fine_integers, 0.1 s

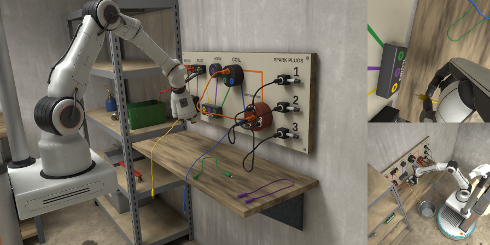R 714 306 933, 44 77 -46, -3 -50 -87, 0, tips 25 52 155, 28 77 158, 9 64 89, -14 61 79, -31 59 72. Base. Camera -118 -1049 1315, 49 83 -26, 85 -52 -7
71412,30630,93298,-20555,3012,-4595,0,2487,5164,15532,2764,7703,15758,949,6405,8862,-1410,6122,7908,-3128,5943,7199,0,0,0

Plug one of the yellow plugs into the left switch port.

71415,30628,93306,-20555,3014,-4594,0,2649,6468,14836,2857,6340,14898,952,6403,8874,-1434,6187,7822,-3058,5948,7238,-1,2,2
